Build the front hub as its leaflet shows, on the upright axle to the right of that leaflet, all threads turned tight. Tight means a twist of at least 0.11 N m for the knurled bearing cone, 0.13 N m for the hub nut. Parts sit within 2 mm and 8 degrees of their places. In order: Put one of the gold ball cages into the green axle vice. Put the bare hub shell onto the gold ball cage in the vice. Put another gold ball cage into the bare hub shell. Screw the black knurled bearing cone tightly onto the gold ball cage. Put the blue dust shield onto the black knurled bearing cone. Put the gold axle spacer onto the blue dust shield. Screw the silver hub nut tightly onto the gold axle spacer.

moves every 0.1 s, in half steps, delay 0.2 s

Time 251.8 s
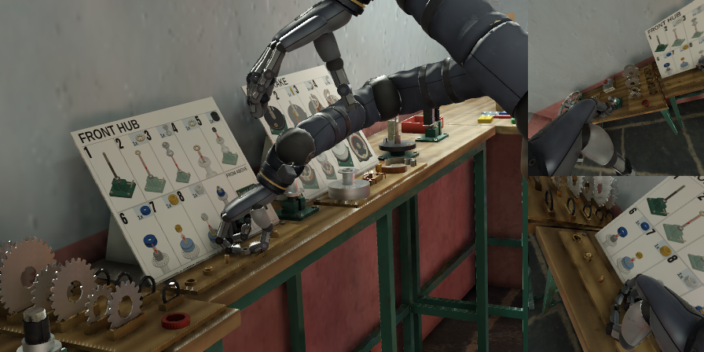C513 R484628640500600500400500500005t518532606i518560608m506543567r490540560l479540554e558568705 L512544533500600500599500488096t515512623i521394624m504394625r487393622l472396602e577542479

R501472506
R506464517500502500500
R515460544500506500500m500500499r499501499
R525458568500510500500
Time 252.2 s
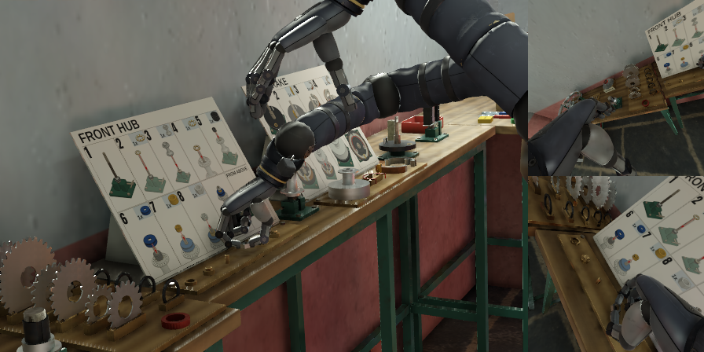C513 R484624641500600500400500501005t518532606i518560608m506544565r490541558l479541552e558567705 L512544533500600500599500488096t515512623i521394624m504394625r487393622l472396602e577542479

R531458585500514500500
R532456589500514500500
R532458591500514498500
R532456591500514498500
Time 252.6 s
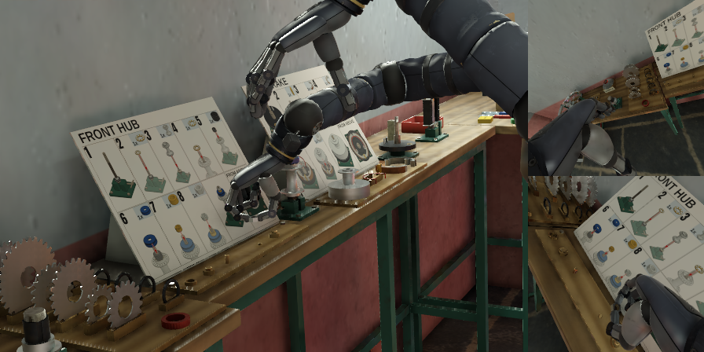C513 R490614659499600500400499510005t518532606i518560608m506544564r490542558l478541552e567561719 L512544533500600500599500488096t515512623i521394624m504394625r487393622l472396602e577542479

R532456591500516500500
R534456591500516500500
R534458593501514498500
R533456593502514500500
